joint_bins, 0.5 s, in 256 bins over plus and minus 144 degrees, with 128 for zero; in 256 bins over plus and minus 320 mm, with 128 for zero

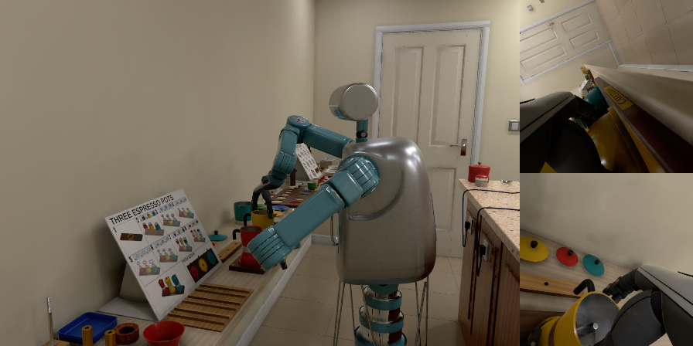R joints 121 9 -109 116 79 -96 140, 439 -49 164, 0 0 -100, 81 -59 0, 83, tips 15 -1 126, 24 98 127, 6 96 125. L joints 60 34 -98 119 -29 -34 4, 433 -44 44, 89 -30 -34, 31 95 -1, 76, tips 13 -3 124, 24 -97 127, 6 -92 126. Torso joints 259. Base. Camera -18 1403 551, 30 -94 -16, -95 -31 0

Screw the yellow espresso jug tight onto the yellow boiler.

130 147 126 139 114 156 81 245 128 125 127 128 129 127 128 131 128 128 128 128 128 128 128 128 163 129 128 128 128 128 128 128 128 128 128 128 128 128
